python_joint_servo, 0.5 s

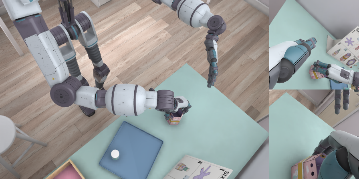R joints 49 11 -47 78 49 -68 -40, 721 99 858, 16 -9 -98, 23 97 -5, 72, tips 21 11 153, 31 102 155, 6 103 155. L joints 22 42 -4 94 93 -71 51, 642 293 1014, -14 -96 -23, -83 -1 56, 35, tips 72 -128 92, 38 -177 119, 6 -190 126. Torso joints 562. Base. Camera 853 -400 1932, -31 35 -88, 68 73 6
right.servo_j([0.862, 0.191, -0.813, 1.361, 0.849, -1.181, -0.692])
right.gripper.move(0.072)
right.move_thumb(0.021, 0.011, 0.153)
right.move_index(0.031, 0.102, 0.155)
right.move_middle(0.006, 0.103, 0.155)
left.servo_j([0.384, 0.731, -0.072, 1.633, 1.619, -1.235, 0.889])
left.gripper.move(0.035)
left.move_thumb(0.072, -0.128, 0.092)
left.move_index(0.038, -0.177, 0.119)
left.move_middle(0.006, -0.190, 0.126)
torso.move(0.562)
base.move(0.000, 0.000, 0.000)

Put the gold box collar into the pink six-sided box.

right.servo_j([0.885, 0.209, -0.816, 1.324, 0.978, -1.216, -0.881])
right.gripper.move(0.056)
right.move_thumb(0.023, 0.030, 0.152)
right.move_index(0.030, 0.091, 0.154)
right.move_middle(0.006, 0.097, 0.153)
left.servo_j([0.395, 0.783, -0.099, 1.709, 1.488, -1.200, 0.799])
